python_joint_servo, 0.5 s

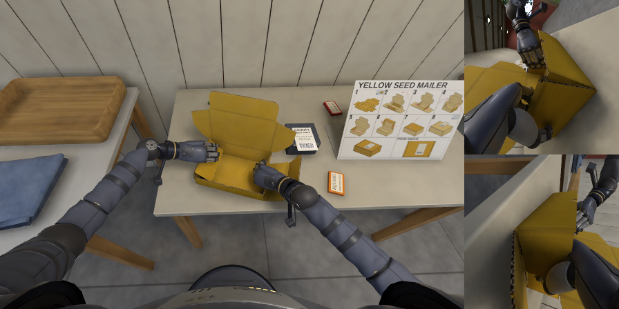R joints 1 29 -35 104 18 -28 -59, 502 -120 32, 78 -14 -61, 16 99 -2, 0, tips 16 44 121, 22 56 126, 5 53 125, -13 51 121, -28 50 110. L joints 25 27 -35 77 92 -52 -113, 559 93 47, 54 -33 -78, 25 94 -23, 41, tips 16 -25 124, 19 -83 125, 3 -79 126, -13 -70 122, -28 -90 109. Torso joints 765. Base. Head 0 55. Camera 116 -2 686, 58 0 -82, 0 -100 0
right.servo_j([0.024, 0.513, -0.609, 1.820, 0.320, -0.484, -1.027])
right.gripper.move(0.000)
right.move_thumb(0.016, 0.044, 0.121)
right.move_index(0.022, 0.056, 0.126)
right.move_middle(0.005, 0.053, 0.125)
right.move_ring(-0.013, 0.051, 0.121)
right.move_little(-0.028, 0.050, 0.110)
left.servo_j([0.430, 0.477, -0.607, 1.347, 1.606, -0.908, -1.977])
left.gripper.move(0.041)
left.move_thumb(0.016, -0.025, 0.124)
left.move_index(0.019, -0.083, 0.125)
left.move_middle(0.003, -0.079, 0.126)
left.move_ring(-0.013, -0.070, 0.122)
left.move_little(-0.028, -0.090, 0.109)
torso.move(0.765)
base.move(0.000, 0.000, 0.000)
head.move(0.002, 0.958)

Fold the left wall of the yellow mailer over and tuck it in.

right.servo_j([0.001, 0.497, -0.606, 1.786, 0.278, -0.423, -1.045])
right.gripper.move(0.001)
right.move_thumb(0.021, 0.076, 0.101)
right.move_index(0.019, 0.031, 0.113)
right.move_middle(0.005, 0.041, 0.118)
right.move_ring(-0.012, 0.047, 0.119)
right.move_little(-0.027, 0.049, 0.109)
left.servo_j([0.431, 0.457, -0.580, 1.260, 1.655, -0.930, -2.044])
left.gripper.move(0.026)
left.move_index(0.021, -0.071, 0.125)
left.move_middle(0.004, -0.069, 0.124)
left.move_ring(-0.012, -0.067, 0.122)
torso.move(0.764)
